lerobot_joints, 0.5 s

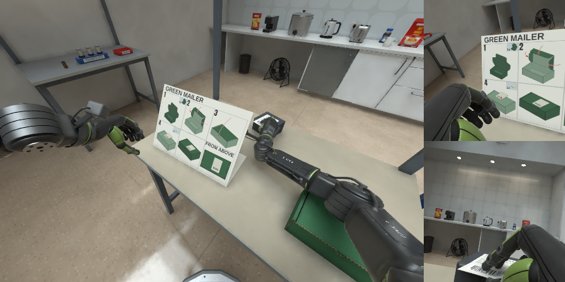R joints 55 27 -71 64 -35 -57 131, 740 -255 77, 83 -4 -55, 43 -58 69, 11, tips 15 35 125, 24 54 127, 6 68 126, -10 40 66, -21 39 60. L joints 131 75 -122 133 68 -53 81, 440 220 234, 15 -37 -92, -99 -13 -11, 42, tips 15 -18 124, 21 -75 125, 4 -75 125, -13 -76 121, -27 -78 110. Torso joints 382. Base. Head 0 43. Camera 105 1 556, 73 0 -68, 0 -100 0
{"right_j1.pos": 54.9, "right_j2.pos": 26.9, "right_j3.pos": -70.9, "right_j4.pos": 63.6, "right_j5.pos": -34.9, "right_j6.pos": -57.4, "right_j7.pos": 131.3, "right_grip.pos": 11, "right_thumb_x.pos": 15.2, "right_thumb_y.pos": 35.1, "right_thumb_z.pos": 124.7, "right_index_x.pos": 24.5, "right_index_y.pos": 53.9, "right_index_z.pos": 126.7, "right_middle_x.pos": 6.3, "right_middle_y.pos": 67.6, "right_middle_z.pos": 125.5, "right_ring_x.pos": -9.9, "right_ring_y.pos": 40.3, "right_ring_z.pos": 66.2, "right_little_x.pos": -20.9, "right_little_y.pos": 39.3, "right_little_z.pos": 59.7, "left_j1.pos": 131.1, "left_j2.pos": 75.0, "left_j3.pos": -122.1, "left_j4.pos": 133.0, "left_j5.pos": 67.8, "left_j6.pos": -53.1, "left_j7.pos": 81.0, "left_grip.pos": 44, "left_thumb_x.pos": 15.3, "left_thumb_y.pos": -18.1, "left_thumb_z.pos": 124.2, "left_index_x.pos": 21.3, "left_index_y.pos": -75.4, "left_index_z.pos": 125.0, "left_middle_x.pos": 4.1, "left_middle_y.pos": -75.2, "left_middle_z.pos": 125.3, "left_ring_x.pos": -12.8, "left_ring_y.pos": -75.6, "left_ring_z.pos": 121.5, "left_little_x.pos": -27.1, "left_little_y.pos": -77.8, "left_little_z.pos": 109.6, "t1.pos": 381.8, "forward.pos": 0.0, "left.pos": 0.0, "turn_left.pos": 0.0, "pan.pos": -0.1, "tilt.pos": 42.9}

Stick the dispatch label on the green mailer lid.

{"right_j1.pos": 55.0, "right_j2.pos": 27.0, "right_j3.pos": -70.8, "right_j4.pos": 63.7, "right_j5.pos": -34.3, "right_j6.pos": -57.3, "right_j7.pos": 130.7, "right_grip.pos": 0, "right_thumb_x.pos": 16.0, "right_thumb_y.pos": 45.8, "right_thumb_z.pos": 120.8, "right_index_x.pos": 22.3, "right_index_y.pos": 47.2, "right_index_z.pos": 123.5, "right_middle_x.pos": 6.3, "right_middle_y.pos": 61.1, "right_middle_z.pos": 123.3, "right_ring_x.pos": -9.9, "right_ring_y.pos": 40.3, "right_ring_z.pos": 62.0, "right_little_x.pos": -20.9, "right_little_y.pos": 39.3, "right_little_z.pos": 56.3, "left_j1.pos": 131.1, "left_j2.pos": 74.9, "left_j3.pos": -122.1, "left_j4.pos": 132.9, "left_j5.pos": 67.8, "left_j6.pos": -53.1, "left_j7.pos": 81.0, "left_grip.pos": 44, "left_thumb_x.pos": 15.5, "left_thumb_y.pos": -18.1, "left_thumb_z.pos": 124.0, "left_index_x.pos": 21.3, "left_index_y.pos": -75.4, "left_index_z.pos": 125.0, "left_middle_x.pos": 4.2, "left_middle_y.pos": -74.8, "left_middle_z.pos": 125.4, "left_ring_x.pos": -12.7, "left_ring_y.pos": -75.3, "left_ring_z.pos": 121.8, "left_little_x.pos": -27.0, "left_little_y.pos": -77.9, "left_little_z.pos": 109.6, "t1.pos": 381.8, "forward.pos": -0.1, "left.pos": 0.0, "turn_left.pos": 0.0, "pan.pos": 0.0, "tilt.pos": 42.9}
